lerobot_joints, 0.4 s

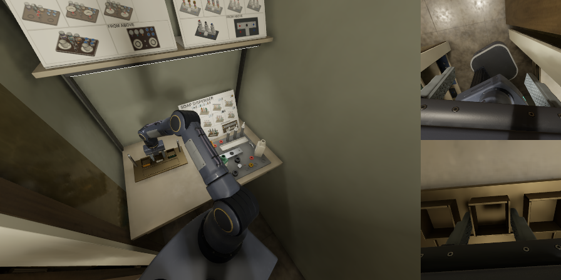R joints 6 68 9 60 -34 57 38, 625 -189 35, 0 1 -100, -36 -93 -1, 56. L joints 6 -34 -12 112 -26 95 35, 169 387 389, 0 0 -100, 82 -57 0, 110. Torso joints 587. Base. Head -45 48. Camera 30 -53 779, 46 -48 -75, -71 -70 0
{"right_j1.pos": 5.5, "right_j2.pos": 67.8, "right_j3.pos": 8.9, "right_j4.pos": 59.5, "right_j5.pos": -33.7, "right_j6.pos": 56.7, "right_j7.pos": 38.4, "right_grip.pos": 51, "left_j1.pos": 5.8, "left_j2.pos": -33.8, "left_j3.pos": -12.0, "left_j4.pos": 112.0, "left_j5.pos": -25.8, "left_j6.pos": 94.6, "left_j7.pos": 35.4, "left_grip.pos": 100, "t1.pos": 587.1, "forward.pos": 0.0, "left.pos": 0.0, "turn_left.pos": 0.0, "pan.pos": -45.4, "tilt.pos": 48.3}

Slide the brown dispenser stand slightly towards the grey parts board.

{"right_j1.pos": 6.7, "right_j2.pos": 66.7, "right_j3.pos": 8.7, "right_j4.pos": 60.9, "right_j5.pos": -34.1, "right_j6.pos": 56.7, "right_j7.pos": 37.0, "right_grip.pos": 41, "left_j1.pos": 5.8, "left_j2.pos": -33.7, "left_j3.pos": -12.1, "left_j4.pos": 112.0, "left_j5.pos": -25.8, "left_j6.pos": 94.5, "left_j7.pos": 35.5, "left_grip.pos": 100, "t1.pos": 587.2, "forward.pos": -0.1, "left.pos": -0.1, "turn_left.pos": 0.0, "pan.pos": -45.4, "tilt.pos": 48.3}
